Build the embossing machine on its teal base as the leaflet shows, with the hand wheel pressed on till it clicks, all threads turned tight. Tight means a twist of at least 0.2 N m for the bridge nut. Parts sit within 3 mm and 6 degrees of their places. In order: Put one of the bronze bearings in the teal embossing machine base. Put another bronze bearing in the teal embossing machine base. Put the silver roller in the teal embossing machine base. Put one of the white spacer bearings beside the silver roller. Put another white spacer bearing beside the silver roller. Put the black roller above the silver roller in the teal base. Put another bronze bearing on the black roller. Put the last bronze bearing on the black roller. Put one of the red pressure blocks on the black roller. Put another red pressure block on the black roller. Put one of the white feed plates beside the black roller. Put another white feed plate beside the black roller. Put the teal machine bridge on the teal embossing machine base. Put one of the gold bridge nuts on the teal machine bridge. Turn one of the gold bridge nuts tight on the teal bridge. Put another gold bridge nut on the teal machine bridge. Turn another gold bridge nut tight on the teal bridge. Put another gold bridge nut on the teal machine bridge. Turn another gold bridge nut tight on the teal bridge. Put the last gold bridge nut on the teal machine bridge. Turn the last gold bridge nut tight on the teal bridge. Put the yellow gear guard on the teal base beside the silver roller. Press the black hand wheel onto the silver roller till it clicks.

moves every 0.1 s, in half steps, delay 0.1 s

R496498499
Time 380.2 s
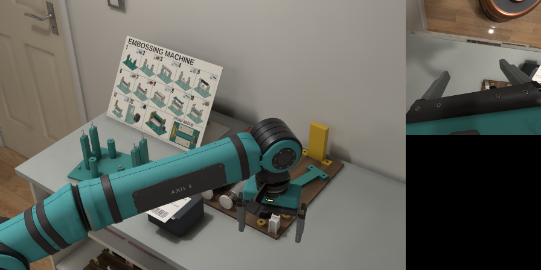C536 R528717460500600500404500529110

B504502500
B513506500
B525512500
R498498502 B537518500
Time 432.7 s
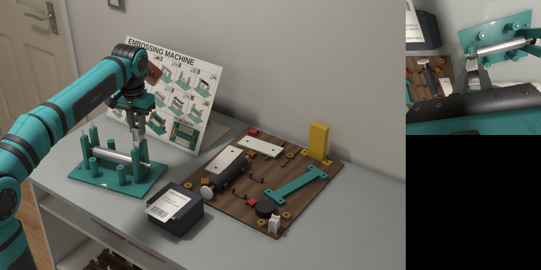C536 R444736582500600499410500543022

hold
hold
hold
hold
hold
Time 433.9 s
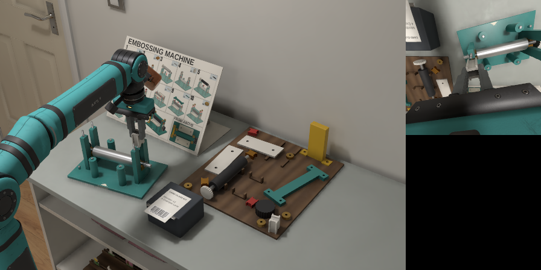C536 R444738582500600499409500542022

R498508498
hold
hold
hold
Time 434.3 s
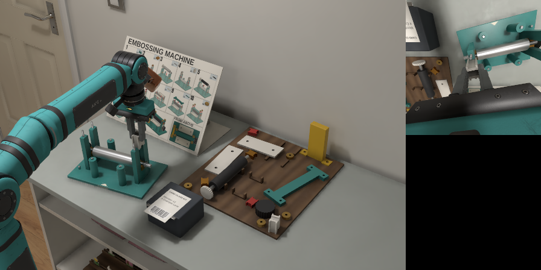C536 R444740582500600499409500542022

R498504498
R498510498
R498522498
R498532498
R498554498
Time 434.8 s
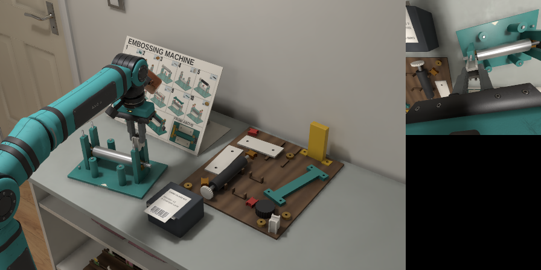C536 R444743582500600500409500542022

R500572498
R500570498
R498554498
R498532498502500498500
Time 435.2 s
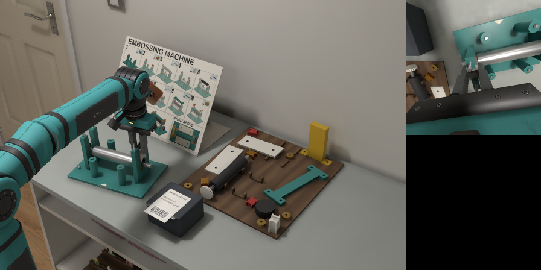C536 R444754582500600499409500542022

R498518498
R498508498
hold
hold
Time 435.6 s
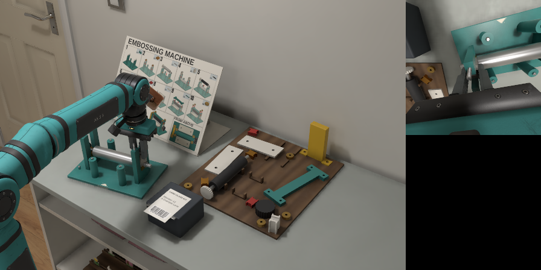C536 R444756582501600500409500542022

hold
R498498498500500500510
R498498498500500500508
hold
R500498500
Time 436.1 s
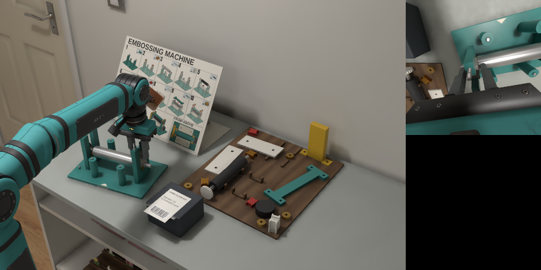C536 R444756582501600500409501542030

R500496500
R500486498
R498472498
R499446496
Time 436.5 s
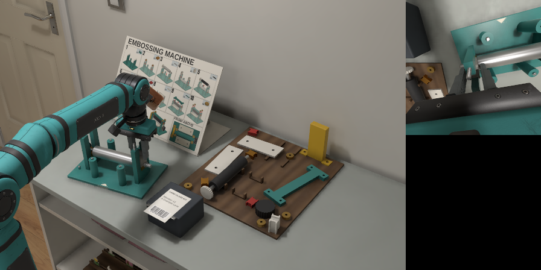C536 R444755582501600500409501542030

R505424495
R527410481
R552410467
R579424448
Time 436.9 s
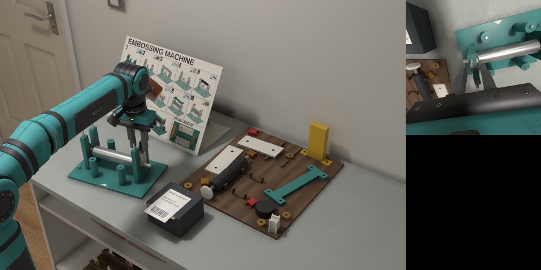C536 R446744581501600500409500542030

R598442436
R610460428
R617474426
R619484424
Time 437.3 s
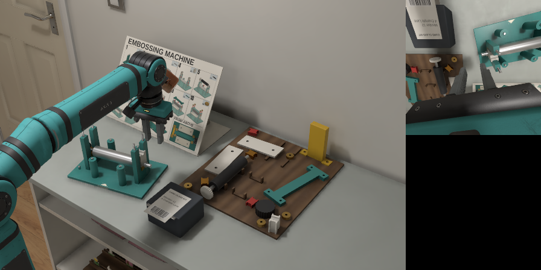C536 R462735571500600501409500542030

R619492424
R620498422498498500500
R622504423
R622512423
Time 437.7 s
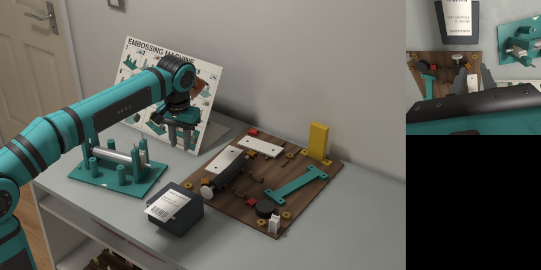C536 R479733561500600501409500542030

R621516425
R619520424
R619526424
R617532426
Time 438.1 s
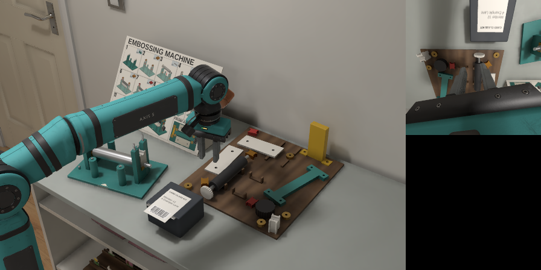C536 R501736547500600501409499541030

R615538425
R613544427
R610552428
R605564433500498498500
